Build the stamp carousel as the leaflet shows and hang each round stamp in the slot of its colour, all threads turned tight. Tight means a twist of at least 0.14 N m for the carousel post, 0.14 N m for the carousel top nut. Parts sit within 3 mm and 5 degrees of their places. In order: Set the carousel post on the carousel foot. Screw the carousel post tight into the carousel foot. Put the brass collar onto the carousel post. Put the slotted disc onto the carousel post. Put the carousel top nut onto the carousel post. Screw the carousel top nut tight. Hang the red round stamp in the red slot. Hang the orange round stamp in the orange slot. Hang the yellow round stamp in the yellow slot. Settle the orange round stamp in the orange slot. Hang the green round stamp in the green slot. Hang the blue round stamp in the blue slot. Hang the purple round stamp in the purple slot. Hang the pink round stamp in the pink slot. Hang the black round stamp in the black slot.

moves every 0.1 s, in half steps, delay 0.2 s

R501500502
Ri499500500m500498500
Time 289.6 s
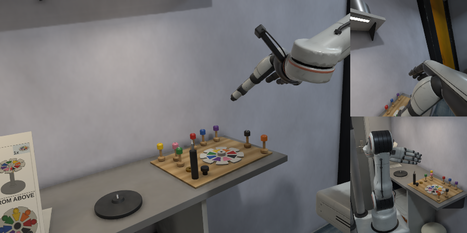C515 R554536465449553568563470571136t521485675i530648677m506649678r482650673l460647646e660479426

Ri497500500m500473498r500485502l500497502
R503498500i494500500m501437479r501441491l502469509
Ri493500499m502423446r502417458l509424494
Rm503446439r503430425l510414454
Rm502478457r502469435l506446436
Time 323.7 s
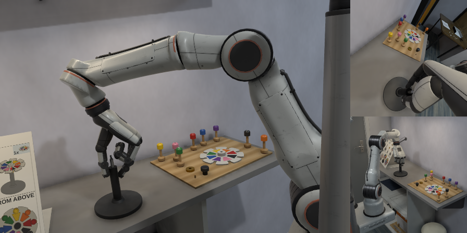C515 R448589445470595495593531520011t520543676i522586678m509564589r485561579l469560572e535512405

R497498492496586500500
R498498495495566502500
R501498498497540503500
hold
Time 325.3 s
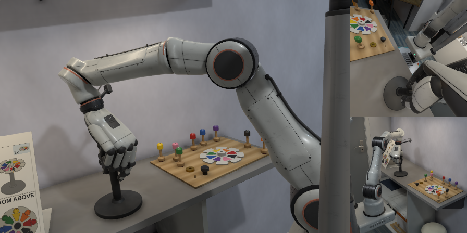C515 R448588444471595510590531470018t520539677i522593678m509564589r485561580l469560573e532514408

R503498508501404498500m500499510r501496506l501497507
R499498506501400498500i500499500m499500508r500498505l500500504
R498498505501402498500m499500507l501500502
R498496505502402501500r500500503l501500502
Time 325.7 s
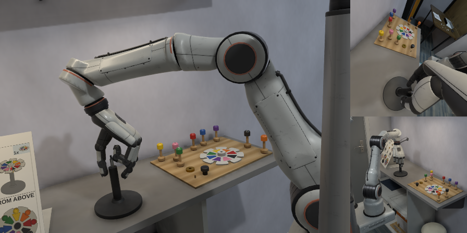C515 R448589445472595487587531539020t521538677i522596678m509562601r486556589l469556581e537511404

R495496507502402501500m500500502r500501502l501499503
R496496505502402501500r500501502l500500502
R494498504500402500500r500501502l500499501
R494498504499402502500
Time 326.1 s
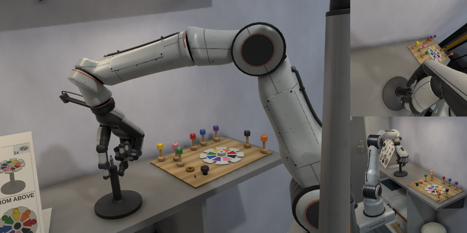C515 R448588446489595471536531588020t521538677i522596678m509562605r486557593l469556584e545507402

R492498503501402503500
R494496499501406503500
R495496498501412503500
R495496496498414504500
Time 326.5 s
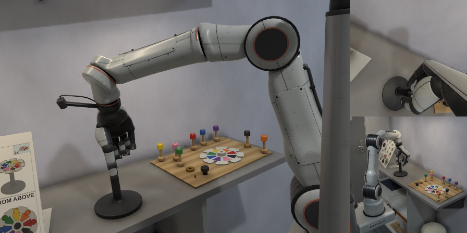C515 R447589446513595471466532589020t521538677i522596678m509562605r486557594l469555584e551506401

R496498494498418504500
R498498495498422504500
R499498493498422504500
R499498493497424503500
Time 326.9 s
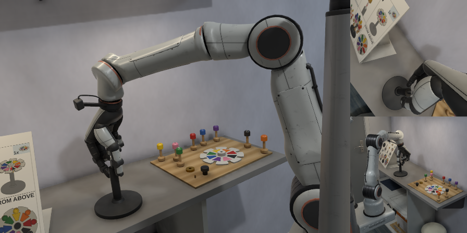C515 R446588446528595484420532550020t521538677i522596678m509562605r486557594l469555584e552505402

R499500493497422501500
R501500494497422501500
R502498490497422501500
R504498491496422500500
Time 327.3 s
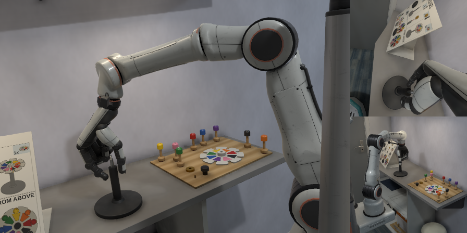C515 R446588445531595505406532489020t521538677i522596678m509562605r486557594l469555584e549507405

R504498491496420500500
R506500492496420498500
R508500492496416498500
R507500494496414498500
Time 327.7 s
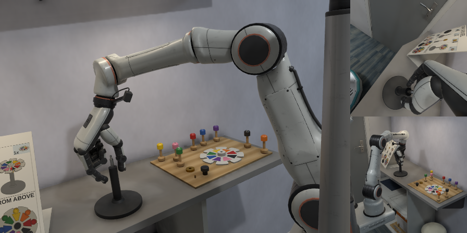C515 R446588444524595520426532441020t521538677i522596678m509562605r486557594l469555584e543509408

R509498495496414498500
R511498496497414497500
R510498498499428497500
R507500499499446497500
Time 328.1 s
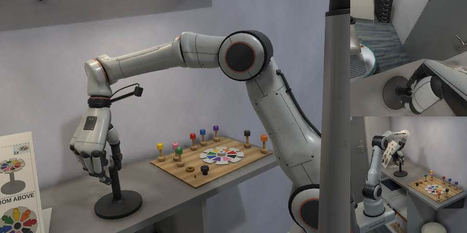C515 R447588444503595531485531406020t521538677i522596678m509562605r486557594l469555584e537512410

R505500498498470495500
hold
R500500500499500497500
R503498499
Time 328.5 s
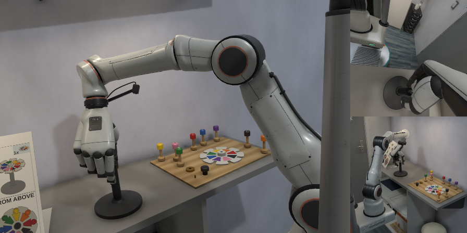C515 R447588444499595531504531405020t521538677i522596678m509562605r486557594l469555584e534513411

Rt500503500i500498500
Rt500505500i500495500
Rt500505500
Rt500505500i500495500
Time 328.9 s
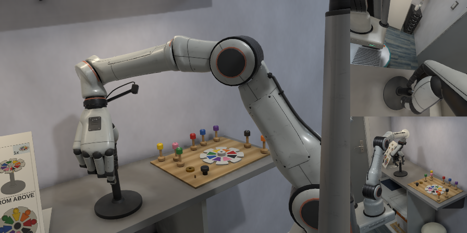C515 R447588444499595531504531405017t521540677i522594678m509562605r486557594l469555584e534513411

Rt500504500i500495500
Rt500505500i500495500
Rt500502499i500498499l501500500
Rt501505498i501495498m500500498r500500498l501501499
Rt501509497i501491497m500499495r500500496l501501496
